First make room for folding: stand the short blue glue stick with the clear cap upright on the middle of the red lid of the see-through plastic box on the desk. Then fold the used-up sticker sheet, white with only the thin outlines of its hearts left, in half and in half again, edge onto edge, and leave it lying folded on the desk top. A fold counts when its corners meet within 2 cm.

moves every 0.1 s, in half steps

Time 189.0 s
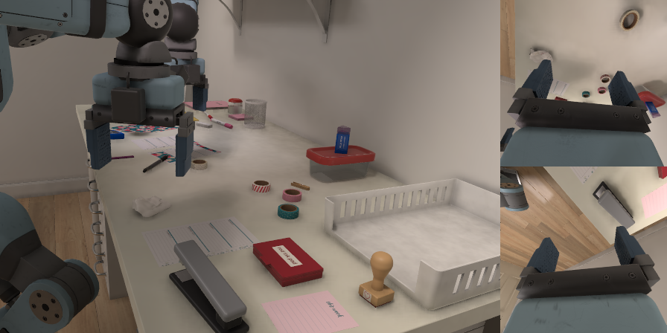C518 R472540373500600500600500490094e398485305 L468541472500600500571500570094e451469567

done
